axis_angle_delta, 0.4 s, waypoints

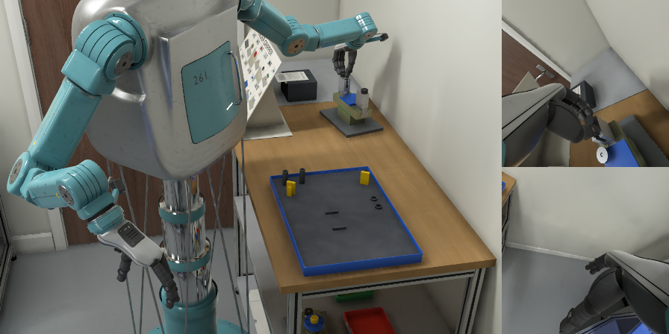R 287 -482 1093, 0 0 -100, 100 0 0, 96, tips 15 -12 123, 21 106 124, 4 106 125. L 124 784 1010, 0 0 -100, 86 -51 0, 17, tips 16 -31 124, 24 -64 125, 7 -63 126. Base. Camera 910 -1150 1888, -44 73 -52, 86 51 -1

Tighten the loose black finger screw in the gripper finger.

right position: 0.0 0.0 0.0
left position: -0.1 0.0 0.0; rotation: -0.01 0.00 -1.00 48.1; gripper: 0.0; thumb: 0.3 -3.1 -1.3; index: -0.2 1.7 -0.6; middle: -0.2 1.7 -0.8
base: 0.0 0.0 0.0
